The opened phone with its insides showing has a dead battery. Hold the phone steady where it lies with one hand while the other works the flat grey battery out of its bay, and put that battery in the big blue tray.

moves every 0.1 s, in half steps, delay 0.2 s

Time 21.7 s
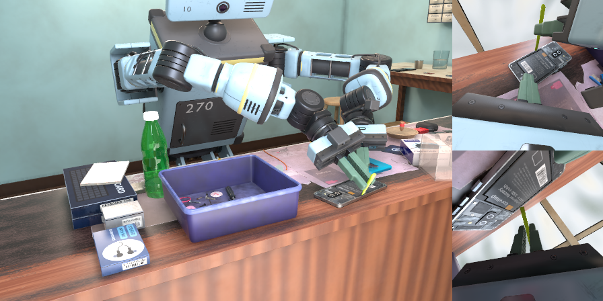C519 R567583429546558433588465531009e470526480 L572589457484562423402501521000e617545566

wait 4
R503504499
R503506499
hold
R501508496
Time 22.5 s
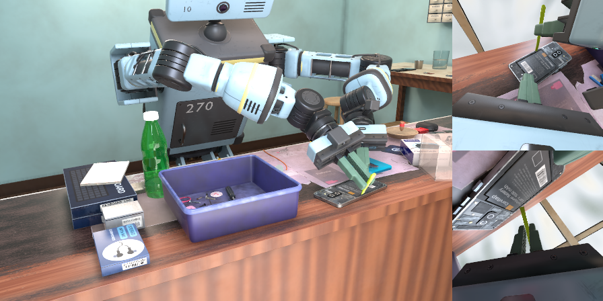C519 R567583429546558433589465531009e470526480 L572589456484562423402501521000e617545566

R501506498
hold
R501508498501500503500
R501504498
R500504500
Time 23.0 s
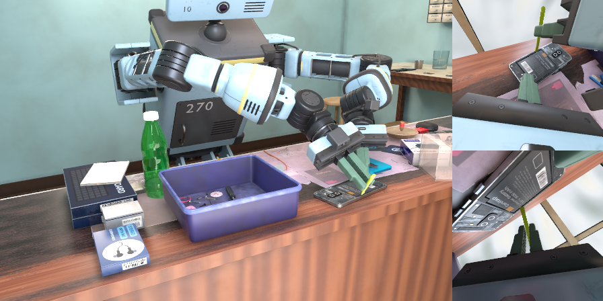C519 R567583430546558433589465531009e470526480 L572589456484562423402501521000e617545566

R500506500
hold
R499506502
hold
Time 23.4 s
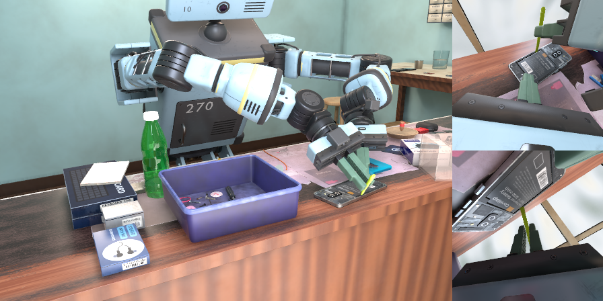C519 R567583430546558433589466531009e470526480 L572589456484562423402501521000e617545566

R499508502
hold
hold
R499506502
hold
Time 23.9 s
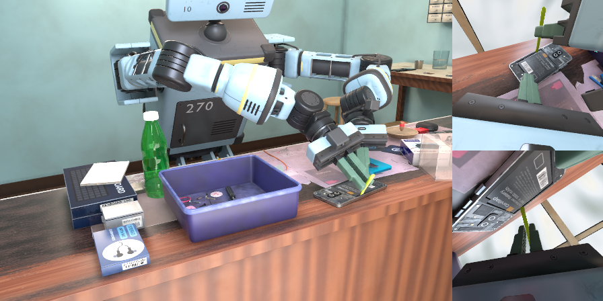C519 R566583430546558433589465531009e470526480 L572589456484562423402501521000e617545566

hold
hold
hold
R499508502
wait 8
R499508504
hold
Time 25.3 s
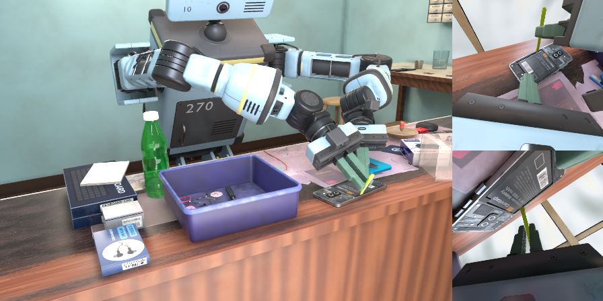C519 R566583430546558433589465531009e469526480 L572589456484562423402501521000e617545566

hold
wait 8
R501508504
hold
hold
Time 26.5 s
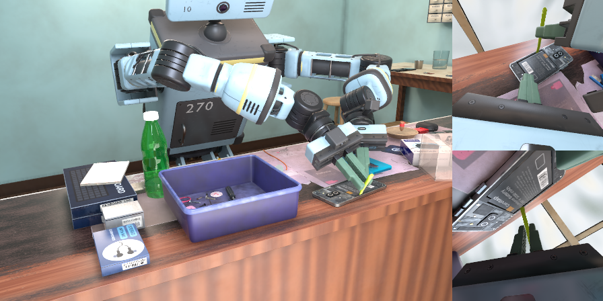C519 R566583430546558433589466531009e469526480 L572589456484562423402501521000e617545566

R501510504
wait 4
L503536503
L503542503
L503544503
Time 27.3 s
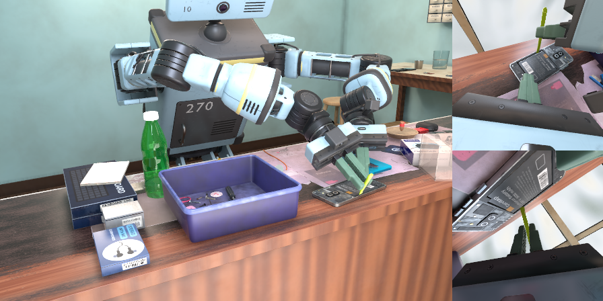C519 R566583430546558432589466531009e469526480 L572589456484562423402501521000e617545566

L503548503
hold
hold
L502550505
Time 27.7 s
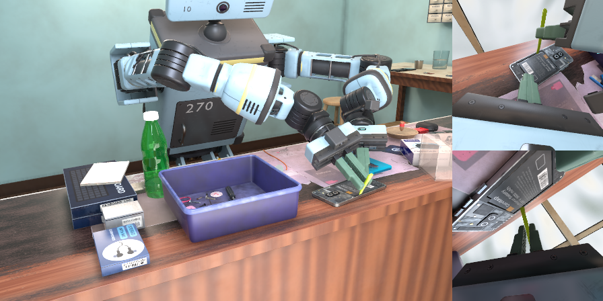C519 R566583430546558432589466531009e469526480 L572589456484561422402501521000e617545567

hold
R501514503 L502552505
hold
hold
R501516504
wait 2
R501516503
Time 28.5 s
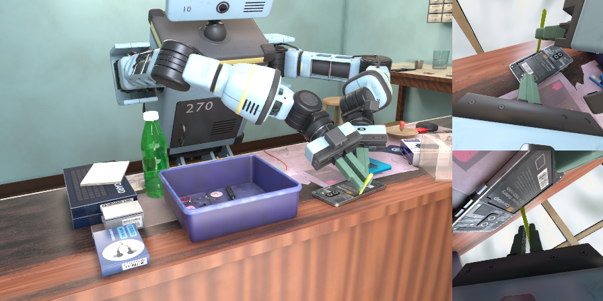C519 R566583430546557432589465531009e469526480 L572589456484560422402501521000e617546567

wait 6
R501512503
hold
R501508503
R501506503
R501504503
hold
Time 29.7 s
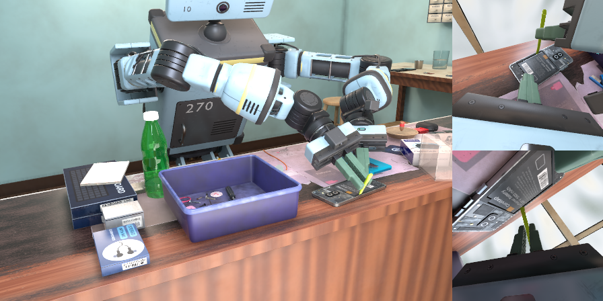C519 R566583431546558432589466531009e469526480 L572589456484560422402501521000e617546567

hold
R502504501
R502502501
R502500501
R500500500
